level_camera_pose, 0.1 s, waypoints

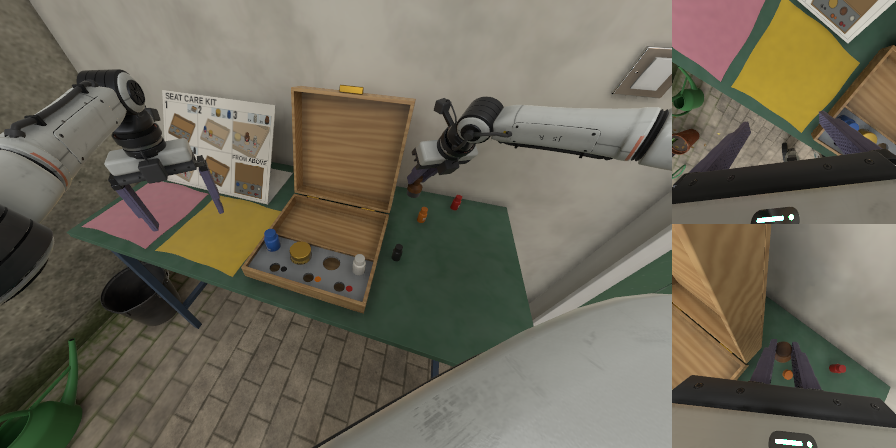R 231 404 571, -11 85 52, 98 0 21, 26. L -340 387 400, 0 100 0, 91 0 41, 128. Base. Head -24 46. Camera 536, 0 72 69, 100 0 0
R558601393489585552598500521026 L415597350500600500591500541128 B500500500 E500500

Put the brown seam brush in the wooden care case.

R548599377493585552599500514022 E502500
